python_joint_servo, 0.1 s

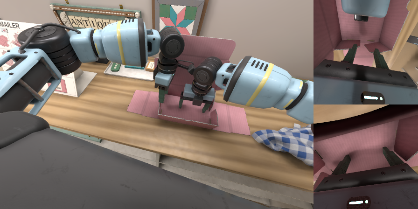R joints 112 15 -97 82 85 -81 63, 531 -36 15, 1 0 -100, 9 -100 0, 96. L joints 117 24 -92 90 97 -92 -27, 503 97 84, -14 1 -99, -99 4 14, 50. Torso joints 394. Base. Head 18 54. Camera 183 23 469, 56 18 -81, 31 -95 0
right.servo_j([1.957, 0.255, -1.686, 1.437, 1.490, -1.416, 1.104])
right.gripper.move(0.096)
left.servo_j([2.043, 0.422, -1.604, 1.565, 1.686, -1.604, -0.469])
left.gripper.move(0.050)
torso.move(0.394)
base.move(0.000, 0.000, 0.000)
head.move(0.316, 0.946)

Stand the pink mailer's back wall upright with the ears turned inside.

right.servo_j([1.933, 0.255, -1.695, 1.418, 1.481, -1.391, 1.113])
left.servo_j([2.033, 0.438, -1.624, 1.609, 1.598, -1.547, -0.477])
left.gripper.move(0.044)
torso.move(0.393)
